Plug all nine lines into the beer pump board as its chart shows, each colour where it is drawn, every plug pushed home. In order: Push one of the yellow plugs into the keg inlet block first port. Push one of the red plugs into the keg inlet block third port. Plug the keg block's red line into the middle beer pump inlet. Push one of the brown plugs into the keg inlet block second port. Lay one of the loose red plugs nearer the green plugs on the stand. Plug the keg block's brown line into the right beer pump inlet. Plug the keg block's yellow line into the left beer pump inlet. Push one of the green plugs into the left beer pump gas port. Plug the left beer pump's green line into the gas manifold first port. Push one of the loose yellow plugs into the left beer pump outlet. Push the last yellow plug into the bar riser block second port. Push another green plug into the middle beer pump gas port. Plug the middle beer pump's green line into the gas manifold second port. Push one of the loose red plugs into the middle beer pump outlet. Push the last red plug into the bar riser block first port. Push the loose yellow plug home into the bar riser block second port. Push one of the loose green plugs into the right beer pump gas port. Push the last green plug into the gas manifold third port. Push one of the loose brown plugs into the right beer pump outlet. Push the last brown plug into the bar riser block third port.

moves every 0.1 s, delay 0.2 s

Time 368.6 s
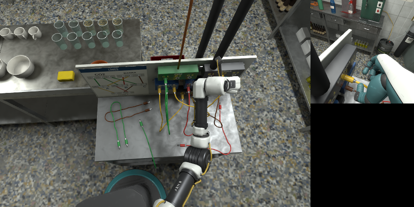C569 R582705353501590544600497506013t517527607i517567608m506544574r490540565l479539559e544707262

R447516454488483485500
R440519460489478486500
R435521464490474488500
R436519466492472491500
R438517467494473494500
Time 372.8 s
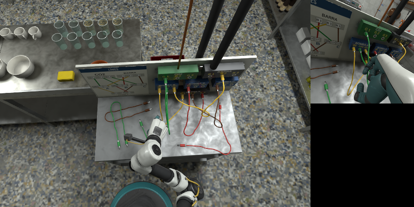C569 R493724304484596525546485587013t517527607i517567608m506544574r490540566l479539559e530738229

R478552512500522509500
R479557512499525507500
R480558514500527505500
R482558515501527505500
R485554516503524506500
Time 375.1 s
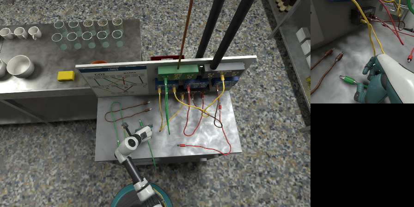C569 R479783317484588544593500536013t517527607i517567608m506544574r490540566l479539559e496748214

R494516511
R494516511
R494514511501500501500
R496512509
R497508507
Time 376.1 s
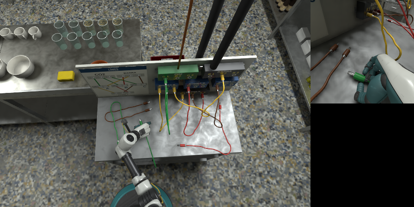C569 R476793324483588545594500535012t518528606i517566607m506544574r490540566l479539559e492746221

Rt500505500
R499502499i501495500
Ri500495500
Ri500495500
Rt499498500i499500500
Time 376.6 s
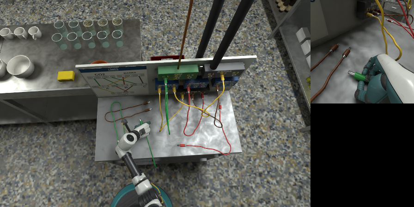C569 R476793325483588545594500535005t518532606i519561608m506544574r490541566l479539559e492746221

R499502498499500500500t500508497i501491496m500500499r500500499l500500499
Rt501517492i503484491m500500497r500500497l500500497
Rt503522488i505479487m500500497l501500497
Rt502522488m500500497r500500497
Ri504480487m500500497r500500497l501501498
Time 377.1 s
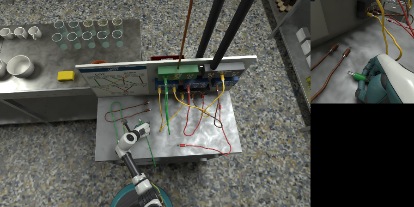C569 R475793325483588544594500535002t518534605i519558607m506544571r490541563l479539557e492745221

Rm500500497l500500498
Rt503522487m500500497r500500497l500500498
Rm500500497l500500498
Rm500500497r500501497l500501498
hold
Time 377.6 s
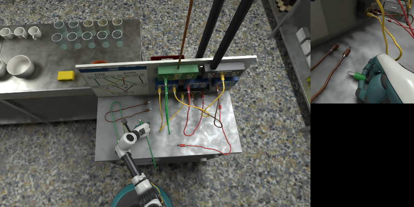C569 R475793325483588544594500535001t518535605i519558607m506544567r490540559l479540554e492745221

Rm500501497r499501498l500501498
hold
hold
R500492499500500501500r500501499l500501499
R501482500501500502500
R504472500502500504500t502519488i504480487r500501499
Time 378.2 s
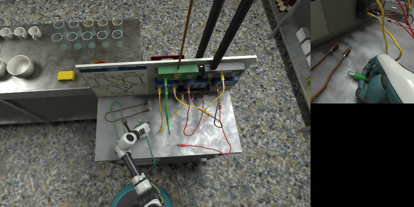C569 R475793325483588544594500535002t518535605i519558607m506545563r490542557l478541551e492746221

R506468498503499505500t501515491i503483490m500501499r500501499
R508466496503498507500t501511494i502487493m500501498r500501498l500501499
R509466495503497507500t501509496i502489495m500500499r500501499
R510461495502496507500i501489494
R510456494501495506500m500500501r500500501l501499501
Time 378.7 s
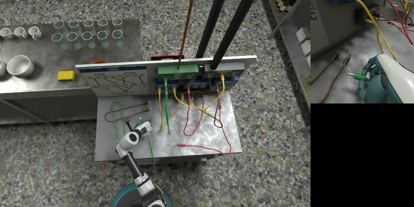C569 R478780324475585547593507536003t518534605i520559608m506546561r490543555l478543550e499747219

R508447492500492506500t501511495i501488493m500500501
R506441490499488504500
R502435489499484503500t502513493i503486491
R497433488500480502500t502516492i503484490
R490432488501477501500t503518490i504482488
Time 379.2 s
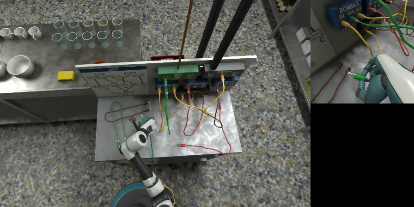C569 R482756321461581544586515548003t517534606i518559608m506545562r490543556l478542551e512746222

R485432487503474500500t503520488i504480486
R483432486504472498500t503522487i504479485
R483435486505472496500
R484435488505473494500
R485436490506475494500
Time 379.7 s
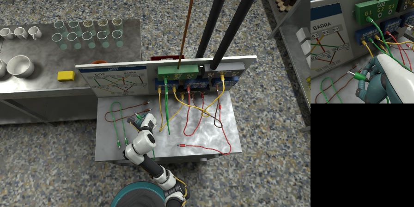C569 R476724314447580528560512579002t518535605i518558608m506545562r490543556l478542551e525736236

R484436493507477496500
R482437494508479499500
R480438494509481502500
R479441493508483505500
R478445490507484508500
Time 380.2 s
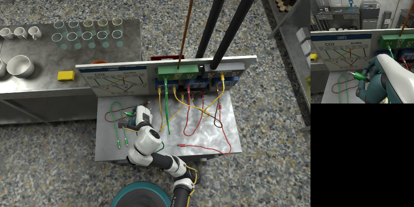C569 R469695310444581516526499597002t517535605i518558608m506545562r490543556l478542551e533719254

R477450488505486510500
R476452486503486513500
R473453484501486516500
R473457482497487518500
R472461481494487519500
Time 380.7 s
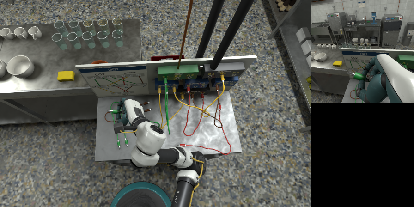C569 R459670304429570507502492600002t517535605i518558608m506545562r490543556l478542551e536705262

R474466482491487519500
R475471483489488518500
R478476484487488517500
R479479484486488516500
R481481484485488516500
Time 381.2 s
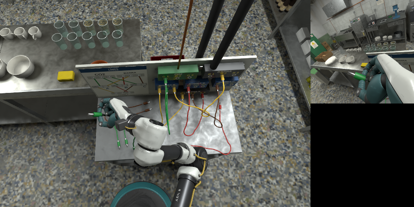C569 R447653294413546483482502598002t517535605i518558608m506545562r490543556l478542551e534700265

R483482485484489515500
R487484487485490512500
R490485490488492510500t504519490i505480486
R491488492490493508500t503515493i504483489m500500499r500501499
R492491493490494507500t502511495i503487492l500501499
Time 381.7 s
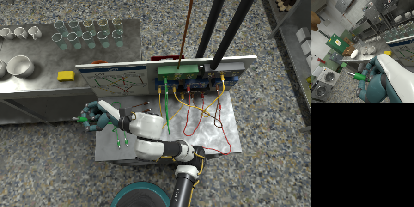C569 R439644287411517458462519590002t517535605i518558608m506545562r490543556l478542551e533700266

R492492493489493507500t501509496i502489493
R493493494489493506500
R495495496493496504500m500500501r499500500l500499501
hold
R499498498500500500500
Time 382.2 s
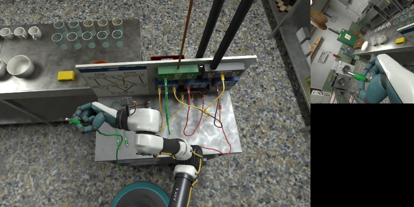C569 R436640284415498447449529581003t518534606i518558608m506545561r490544555l478543550e531701266

hold
hold
hold
hold
hold
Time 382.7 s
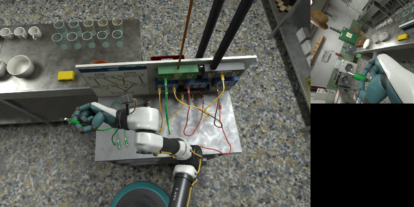C569 R436640284415497447449530581003t518534606i518558608m506545562r489544555l478542551e531701266

hold
hold
hold
hold
hold
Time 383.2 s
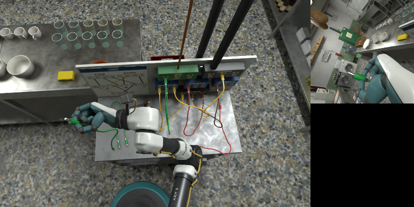C569 R436640284415497447449530581003t518534606i518558608m506545562r489544555l478542551e531701266

hold
hold
hold
hold
hold
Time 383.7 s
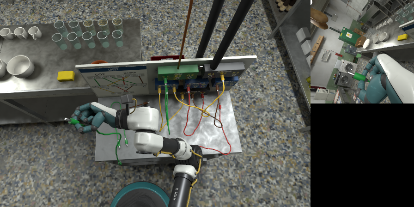C569 R436640284415497447449530581003t518534606i518558608m506545562r489544555l478542551e531701266

B499497500
B495492500
B491486500
B488481500
B485475499
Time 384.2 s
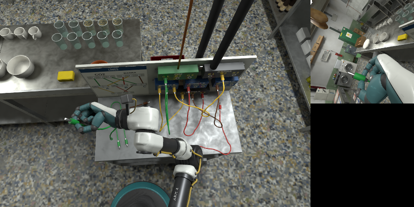C569 R437640284415497447449530580003t518534606i518558608m506545562r489544555l478542551e536700266

B482471499
B480468499
B479466500
B478464500
B478464499
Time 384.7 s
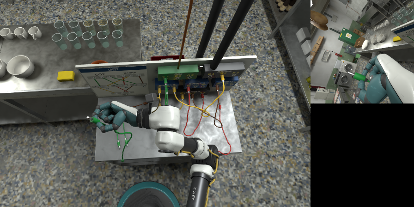C569 R456640285415497447449530581003t518534606i518558608m506545562r489544555l478542551e553701267

B478465499
B479467499
B482470499
B485474499
R495499499 B487479500
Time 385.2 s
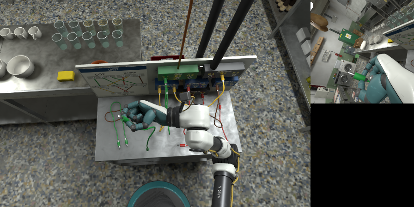C569 R478640286415497447449530581003t518534606i518558608m506545562r489544555l478542551e574701268

B490485500
B494490500
hold
hold
hold
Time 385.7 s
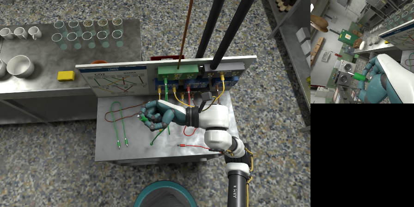C569 R488640286415497448449530581003t518534606i518558608m506545562r489544555l478542551e581701268

hold
hold
hold
hold
hold
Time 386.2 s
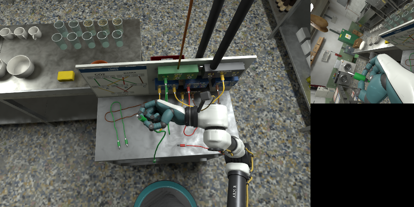C569 R487640286415497448449530581003t518534606i518558608m506545562r489544555l478542551e583701268

hold
hold
hold
hold
hold
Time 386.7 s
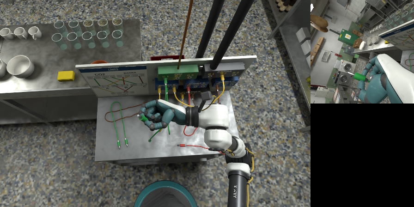C569 R487640286415497448449530581003t518534606i518558608m506545562r489544555l478542551e582701268

hold
hold
hold
hold
hold
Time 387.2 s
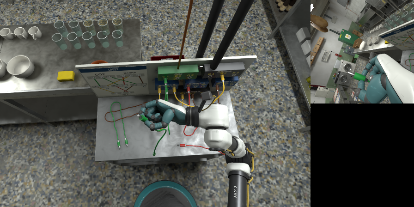C569 R487640286415497448449530581003t518534606i518558608m506545562r489544555l478542551e582701268

hold
hold
hold
hold
hold
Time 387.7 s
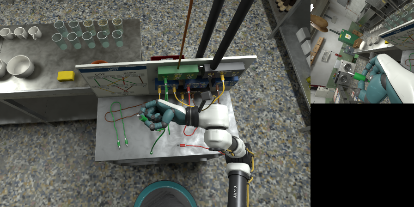C569 R487640286415497448449530581003t518534606i518558608m506545562r489544555l478542551e582701268

hold
hold
hold
hold
hold
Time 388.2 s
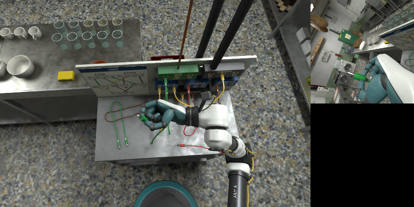C569 R487640286415497448449530581003t518534606i518558608m506545562r489544555l478542551e582701268

R499499499
R498503498500500498500
R498507497500501497500
R498510497500501495500
R498512497500502494500
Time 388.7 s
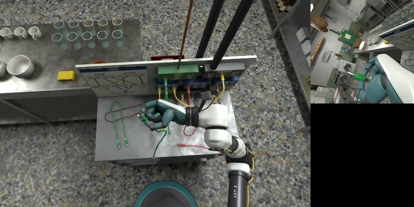C569 R487641286415498448450531581003t518534606i518558607m506545562r489544555l478542551e582701268

R498513498500502494500
R499514498500502494500
R500514499501502493500
R501514499501503493500
R501514500502503492500
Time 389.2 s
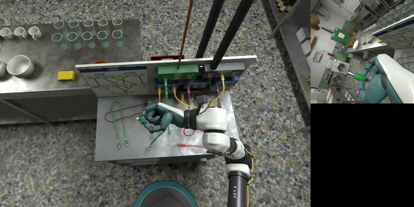C569 R487648286413506450455535582003t518534606i518558607m506545562r489544555l478542551e583703267

R502514501502503492500
R502514502502503492500
R503514502502504493500
R503512502503504493500
R504511503503504493500
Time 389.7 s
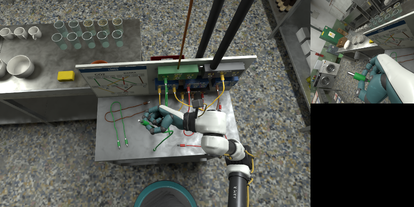C569 R489656287412518455464538585003t518534606i518558607m506545562r489544555l478542551e584704266

R507514506504505491500
R512520509505507488500
R519525515506510483500
R526529520507513480500
R534531526507516478500t502512495i503487491
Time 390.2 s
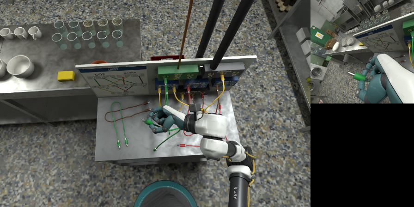C569 R493665291413535465478536591003t518534606i518558607m506545562r489544555l478542551e586705264

R540532529505517477500t502514494i503485490r500499500
R545531531502519477500t502517492i504483489
R547531531500520478500t502519490i504481487
R548533531496521481500t503521488i504480485
R549535530493522484500t504522487i505479485
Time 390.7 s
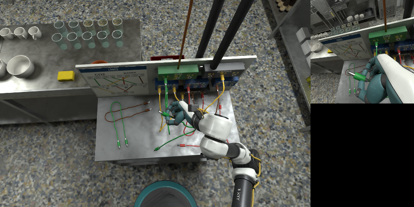C569 R512682306425566491516531594003t518534606i518558607m506545562r490543555l478542551e592705261

R550537530490523487500
R548538528489524490500
R547541527488525492500
R544544526488526495500
R537546526489527499500
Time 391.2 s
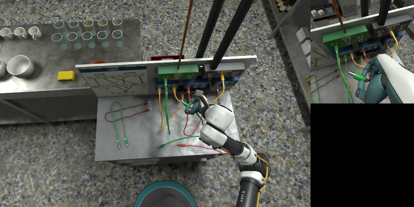C569 R539703323443582506559536572003t518534606i519557607m506545562r490543555l478542551e598705257

R527546528492528504500
R507542531497528509500
R489538534502526511500
R489542531503526509500
R499547527501525504500
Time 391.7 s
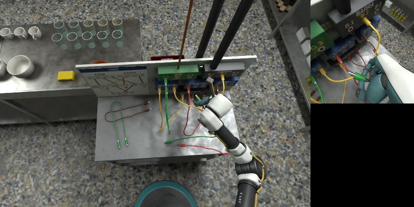C569 R550722336443580519579547539003t518534606i519557607m506545562r490543555l478542551e589716256

R510547522498522500500
R513541519498517499500
R510532518498512498500
R505523518499507498500
R500512512
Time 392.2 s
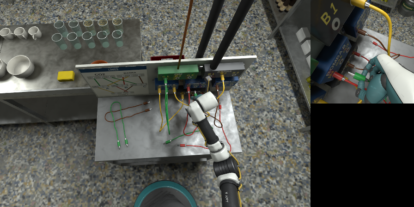C569 R552744349449578538586551510003t518534606i519557607m506545562r490543555l478542551e573724256

hold
Rt502520489i504481487r500501500
Rt502516492i503484490m500500499r500501499l501500499
Rt501512495i502488493l500501499
Rt502510496i502490494
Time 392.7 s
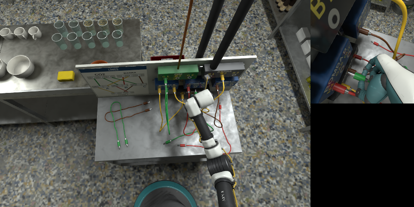C569 R553749354452579539587550506003t518534606i519558607m506545562r490543556l478542551e569723257

hold
Rt502511494i496490495m500500501r500500501l501499501
hold
hold
hold
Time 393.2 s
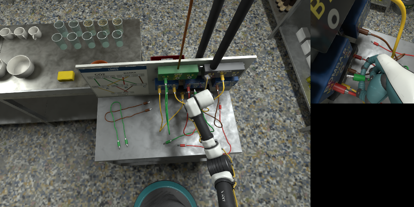C569 R553749354452579539587550506003t516534606i520558608m506545562r490543555l478542550e569723257

hold
hold
hold
hold
hold
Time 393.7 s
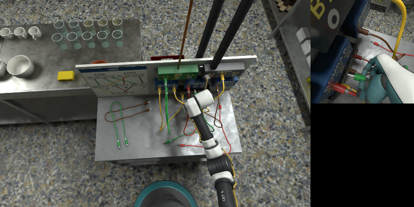C569 R553749354452579539587550506003t516534606i518558608m506545562r490543556l478542551e569723257

R500498502500504500500
R500499506499508500500
R500499508499510500500
R499499507500509500500
R499499504
hold
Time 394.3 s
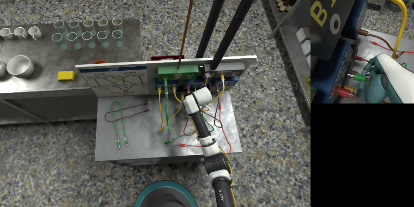C569 R553749357457579543587550496003t516534606i518558608m506545562r490543556l478542551e564722260

R500498500500501500500
R500497501
R499497503
R499498504
R499498502
